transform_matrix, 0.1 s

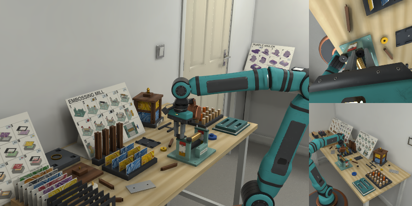R 427 119 124, 0 0 -100, 94 -33 0, 24. Base. Camera -57 1508 756, 38 -87 -31, -91 -41 2
matrix: 0.327 0.945 0.002 0.427 0.945 -0.327 -0.003 0.119 -0.002 0.003 -1.000 0.124; gripper: 0.024
base: 0.000 0.000 0.000

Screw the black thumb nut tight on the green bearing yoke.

matrix: 0.800 0.600 -0.001 0.426 0.600 -0.800 -0.004 0.119 -0.003 0.003 -1.000 0.123; gripper: 0.000
